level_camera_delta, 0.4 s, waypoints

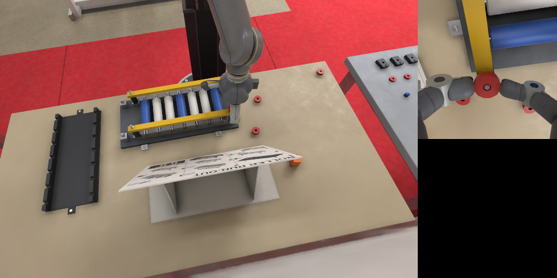R 62 652 436, 0 100 3, 0 -3 100, 26, tips 0 -26 158, 30 120 161, 0 23 160, -30 122 160. Base. Camera 1594, -3 90 44, 100 3 0

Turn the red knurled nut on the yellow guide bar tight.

R500500499500560500484t500505497i500496503m500489495r500494505 B500500500
